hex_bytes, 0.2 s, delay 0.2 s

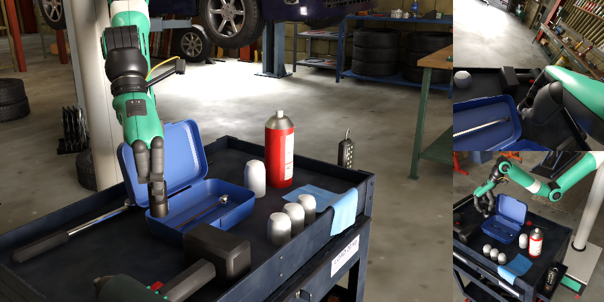R -135 362 742, 8 100 0, 16 -2 -99, 15, tips 21 33 153, 23 82 154, 9 55 79. Camera 1476, -1 37 93, 100 3 0

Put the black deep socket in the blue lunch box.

98E6E48297DB7EC9CDFF2800800800800800800800800800
